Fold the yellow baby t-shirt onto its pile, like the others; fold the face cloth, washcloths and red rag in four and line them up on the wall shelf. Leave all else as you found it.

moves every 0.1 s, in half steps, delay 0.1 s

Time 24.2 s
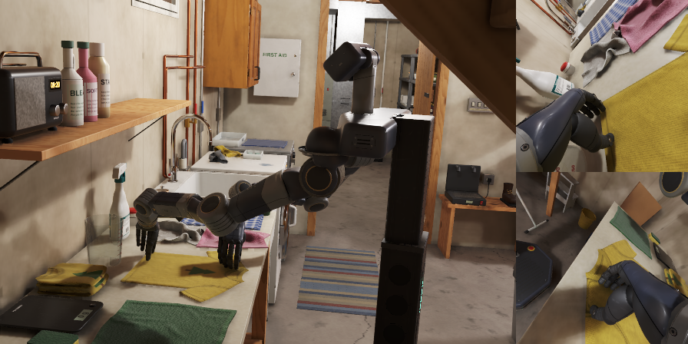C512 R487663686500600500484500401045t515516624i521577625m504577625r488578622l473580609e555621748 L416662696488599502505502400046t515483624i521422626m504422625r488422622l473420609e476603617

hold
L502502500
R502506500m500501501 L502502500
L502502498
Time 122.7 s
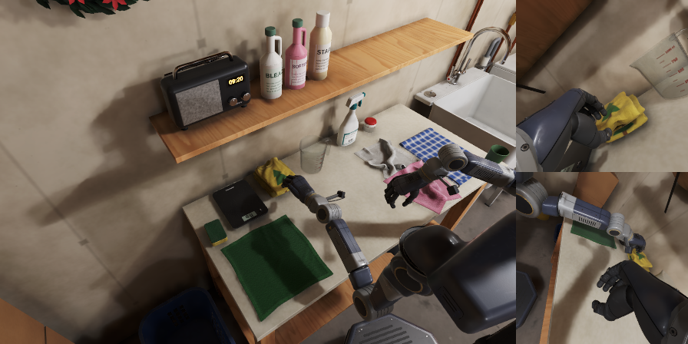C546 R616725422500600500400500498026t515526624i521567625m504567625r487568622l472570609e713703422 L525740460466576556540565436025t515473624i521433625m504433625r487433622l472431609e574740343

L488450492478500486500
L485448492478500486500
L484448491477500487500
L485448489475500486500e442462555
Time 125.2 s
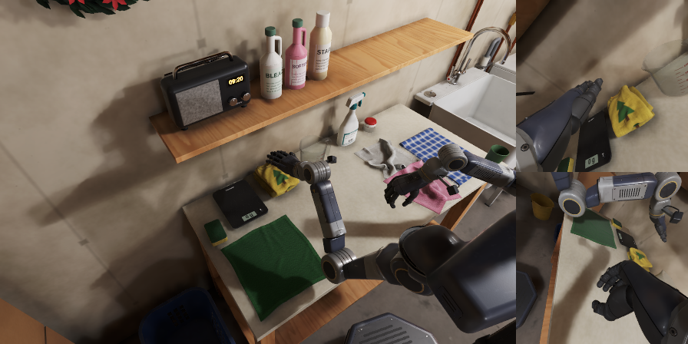C546 R616725422500600500400500498026t515526624i521567625m504567625r487568622l472570609e713703422 L519719457485596524550528418030t556396574i527356597m504347602r482354596l460377585e553727365

L493546537510500507500
L492546539510500507500
L492546539510500507500
L493546537512500508500
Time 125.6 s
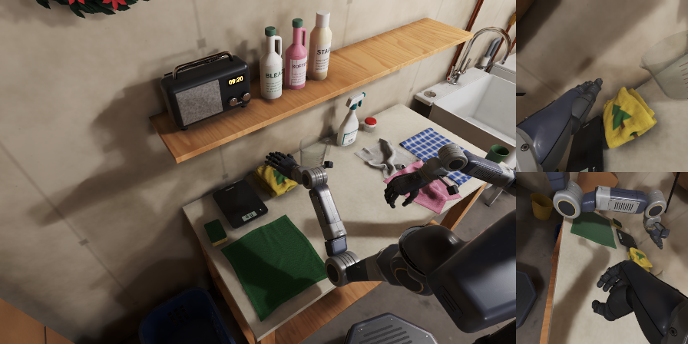C546 R616725422500600500400500498026t515526624i521567625m504567625r487568622l472570609e713703422 L517729466482594530548535420029t556396574i527357597m504347602r482355597l460377585e556730364

L493546537510500507500
L492546539510500507500
L488546537509500505500
L486548533507500504500
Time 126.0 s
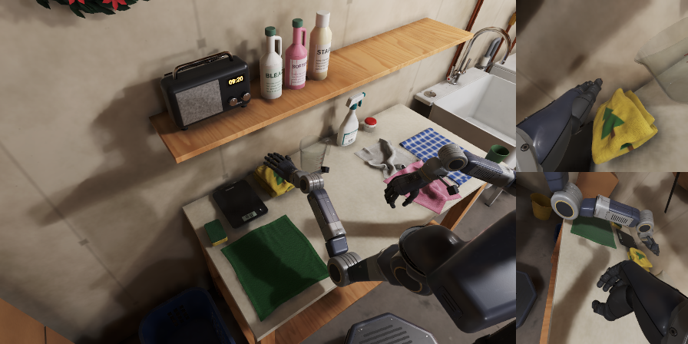C546 R616725422500600500400500498026t515526624i521567625m504567625r487568622l472570609e713703422 L516740475477590537546543423029t556396574i527357597m504347602r482355597l460377585e558730364

L487550526
L492554517504500501500
L496544510
L497532503
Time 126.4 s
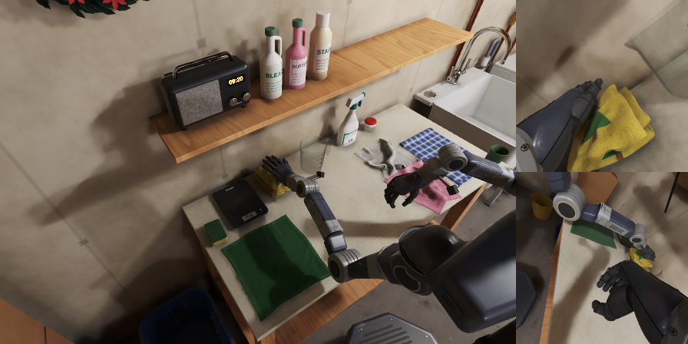C546 R616725422500600500400500498026t515526624i521567625m504567625r487568622l472570609e713703422 L513750481476589539545546424029t556396574i527357597m504347602r482355597l460377585e559729366

L500514500
L501504499
hold
hold
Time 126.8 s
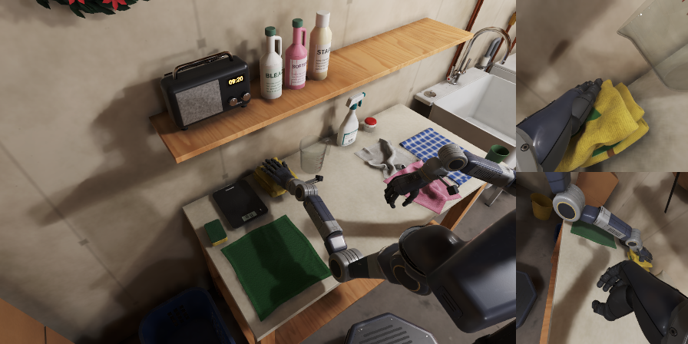C546 R616725422500600500400500498026t515526624i521567625m504567625r487568622l472570609e713703422 L513756482476588540545547424029t556396574i527357597m504347602r482355597l460377585e559729367

hold
L500502497
L500506497499500499500
L500510497
L501508499
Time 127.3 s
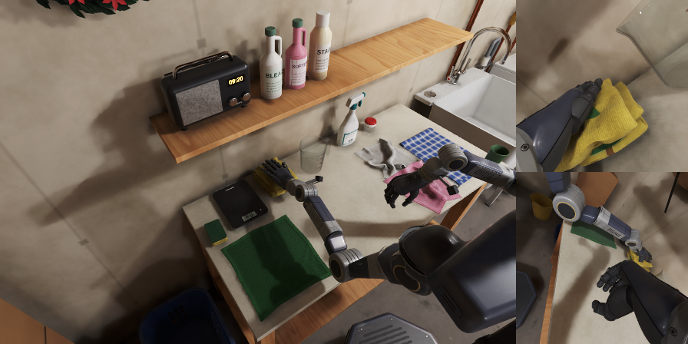C546 R616725422500600500400500498026t515526624i521567625m504567625r487568622l472570609e713703422 L513757482476589540546547424029t556396574i527357597m504347602r482355597l460377585e559729367

L501508499499500499500
L501508499
L500508500497500500500
L501510499
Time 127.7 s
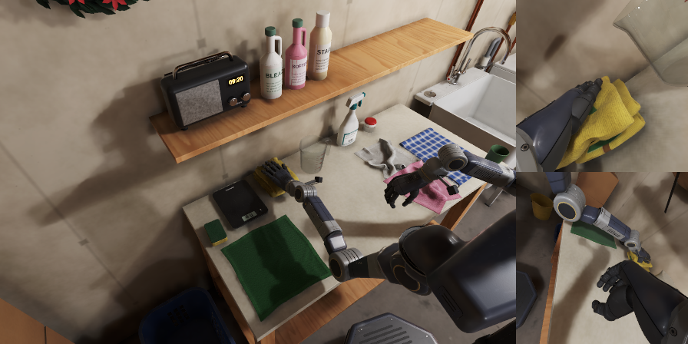C546 R616725422500600500400500498026t515526624i521567625m504567625r487568622l472570609e713703422 L513759482477589539546545424029t556396574i527357597m504347602r482355597l460377585e559729367

L501508499
L500510497499500499500
L500510497
L500508497499500499500
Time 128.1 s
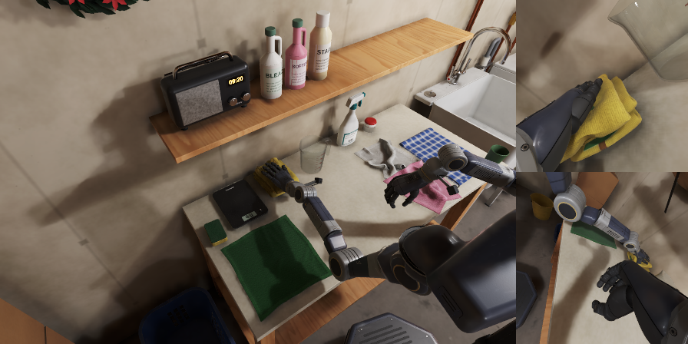C546 R616725422500600500400500498026t515526624i521567625m504567625r487568622l472570609e713703422 L513761482477590538546545423029t556396574i527357597m504347602r482355597l460377585e559729367

L501510499
L500510500499500499500
L500510497
L500510497499500499500
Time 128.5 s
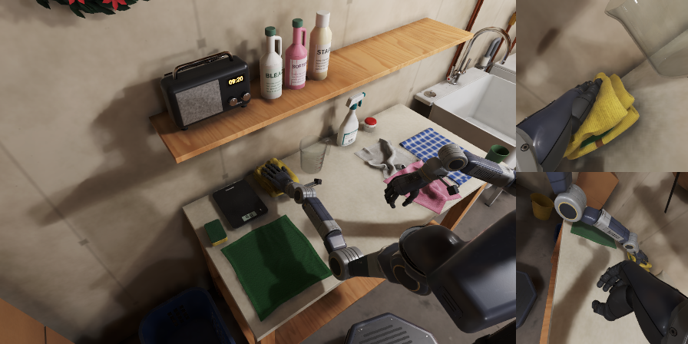C546 R616725422500600500400500498026t515526624i521567625m504567625r487568622l472570609e713703422 L512763482478590537546543423029t555396574i527356597m504347602r482355597l460377585e559728368

L500510497
hold
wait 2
Lr500501500
Lt501501501
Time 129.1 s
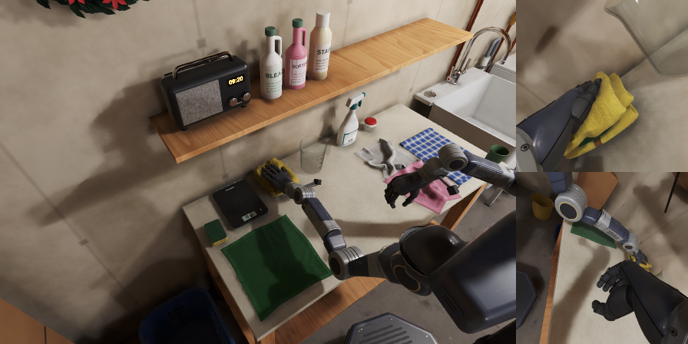C546 R616725422500600500400500498026t515526624i521567625m504567625r487568622l472570609e713703422 L512764482478590537547543423029t555396574i527356596m504347602r482355597l460377585e559728368

Li500501501
hold
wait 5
Lt501501502
L500500497
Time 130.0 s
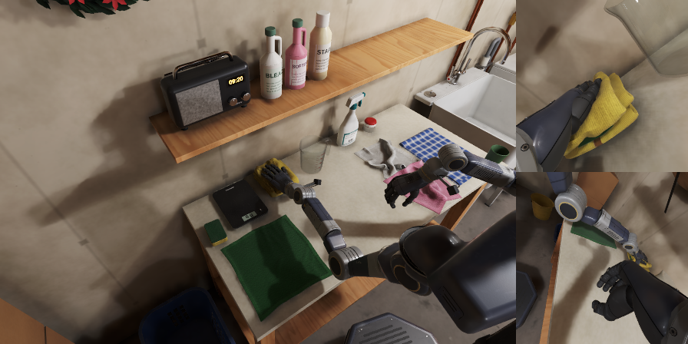C546 R616725422500600500400500498026t515526624i521567625m504567625r487568622l472570609e713703422 L512764482478590537547543423029t555396574i527357597m504347601r483356597l460377585e559728368

L500488497
L501472496t502501501
L503452497499500501500
L502440491
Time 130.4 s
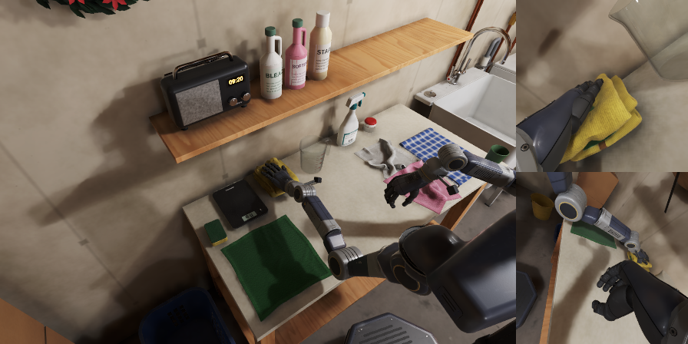C546 R616725422500600500400500498026t515526624i521567625m504567625r487568622l472570609e713703422 L513760482478591536547542422030t557397576i527357597m504347602r483356597l460377585e559728368

L500440479497500500500t498499499
L501450466496500499500e489504482
L501454457496500496500i500500499
L500456452496500496500
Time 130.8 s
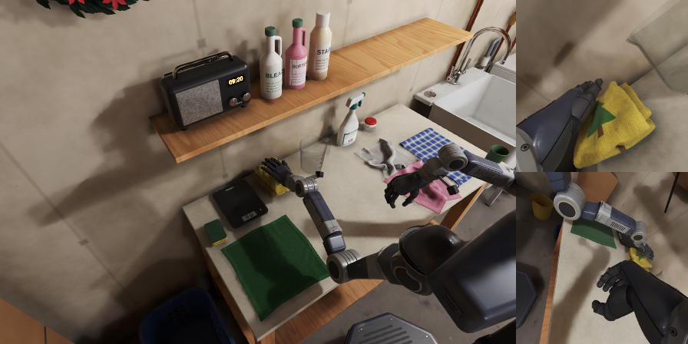C546 R616725422500600500400500498026t515526624i521567625m504567625r487568622l472570609e713703422 L513749477478591534547541422029t556396575i527357597m504347602r483356597l460377585e558729366

L499458450493500496500
L499458450493500496500i500499500
L500456452496500496500
L500458452494500495500
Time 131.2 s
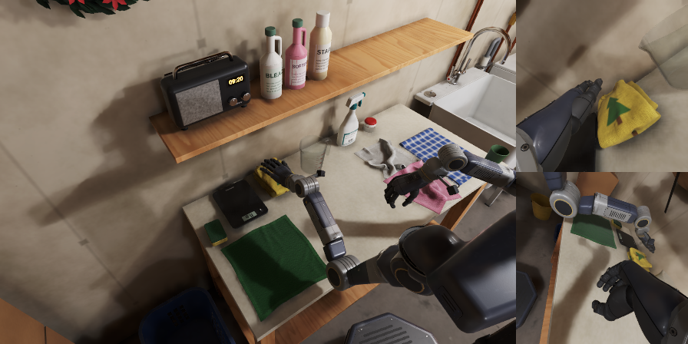C546 R616725422500600500400500498026t515526624i521567625m504567625r487568622l472570609e713703422 L512740466481593531548536420030t555396575i527356596m504347602r483356597l460377585e557731361

L500458452493500496500
L500456452493500496500
L500458452493500496500
L499458453494500497500
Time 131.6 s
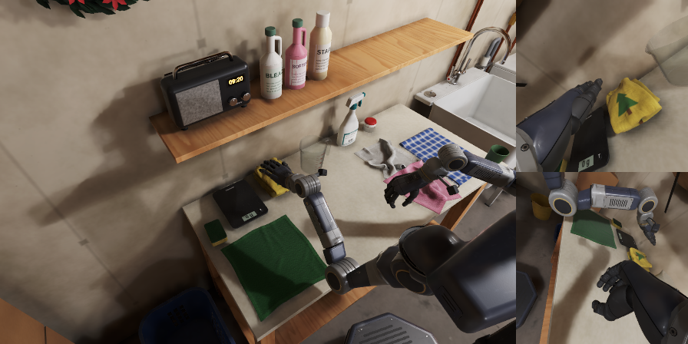C546 R616725422500600500400500498026t515526624i521567625m504567625r487568622l472570609e713703422 L512731456484595526549531418030t555396575i527356597m504347602r483356597l460377585e556731359

L500458452494500497500
L500460455493500496500
L500468465
L500478476497500497500
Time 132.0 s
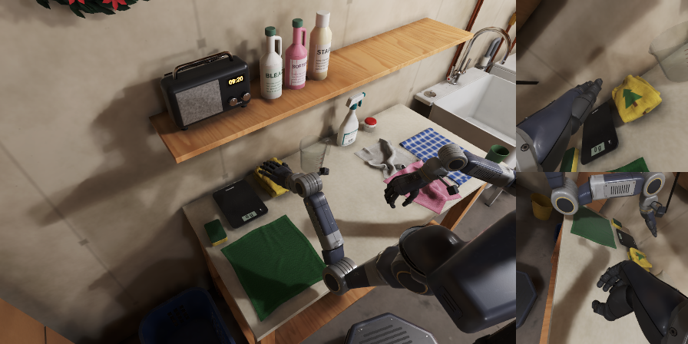C546 R616725422500600500400500498026t515526624i521567625m504567625r487568622l472570609e713703422 L512723447486596522549527417030t555396575i527356597m504347602r483356597l460377585e554730358

L501490487
hold
hold
hold
hold
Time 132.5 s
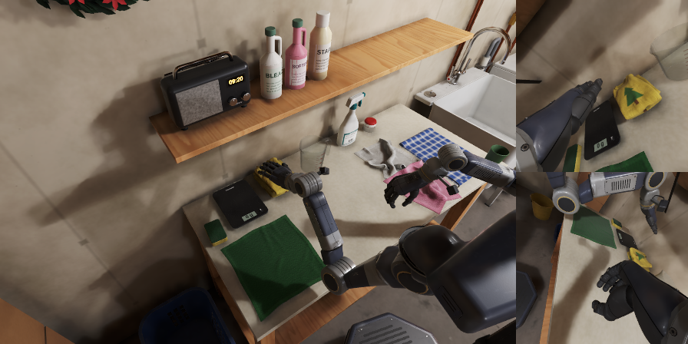C546 R616725422500600500400500498026t515526624i521567625m504567625r487568622l472570609e713703422 L512721444487597521550525417030t555396575i527356597m504347602r483356597l460377585e553730359

Lt502500500i500501501
Lt516514508i499508508m500504505r500501502l500500501
Lt522541526i497518517m500517514r501508508l501502503
Lt506571542i495526521m500534521r503521517l504506508
Lt466589542i496525517m500534515r504528519l508512513
Lt445577526i498517510m500528510r503522513l509513512
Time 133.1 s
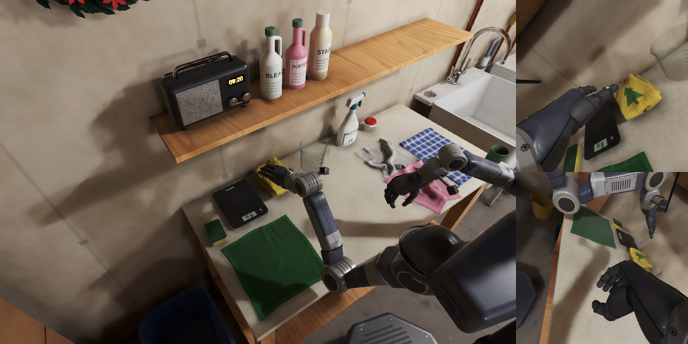C546 R616725422500600500400500498026t515526624i521567625m504567625r487568622l472570609e713703422 L512721444487597521550525417049t577433599i524373613m504364616r484365606l462379588e553730359

Lt453544509i499512506m500515504r502515507
Lt476523498r501510504
Lt487510497l502505503
L503500500t493495500i500507502m500508500r500510501l502508505
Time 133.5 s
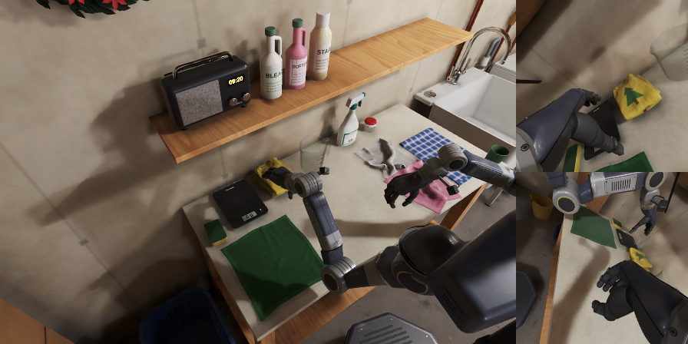C546 R616725422500600500400500498026t515526624i521567625m504567625r487568622l472570609e713703422 L512721444487597521550525417096t522507625i521393624m504392626r487389620l470392600e553730359

L510504501499500499500t495486501i500515502m500513500r500513500l502511506
L517510502497500497500t499486501i500515501r500512500
L523514504494500497500t500490500i500511500m499511500r500513500l500506503
L527516506494500497500t500491499i500509499m499511499r500513500l500507503
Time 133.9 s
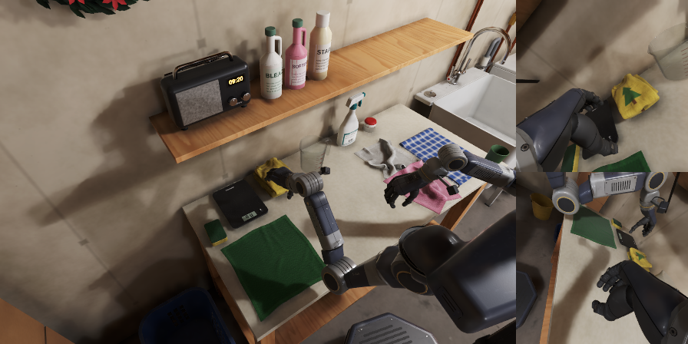C546 R616725422500600500400500498026t515526624i521567625m504567625r487568622l472570609e713703422 L514722445488597520550523417077t515498625i521408626m505404626r487404621l472403606e553730359

L530518506496500496500t500490500i500511500m500512500r500513500l500514503
L532520507494500495500t500489500i500512500m500512500r500512500l501510502
L530518506493500496500t500489500i500512500m500512500r500512500l500512500
L529518504493500496500t500491500i500510500m500512500r500511500l500510500
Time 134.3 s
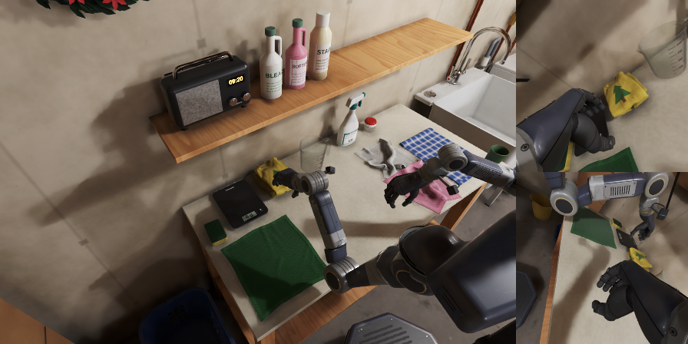C546 R616725422500600500400500498026t515526624i521567625m504567625r487568622l472570609e713703422 L520726446491598515551518416052t515487625i521420626m504418625r487419621l472416610e555731359

L530520506494500495500t500493500i500505500m500505500r500505500l500510500
L530520506496500496500t500497500i500503500m500505500r500503500l500504500
L530518506494500497500t500501500m500501500l500503500
L526520507493500496500t500495498i500505499m500503499
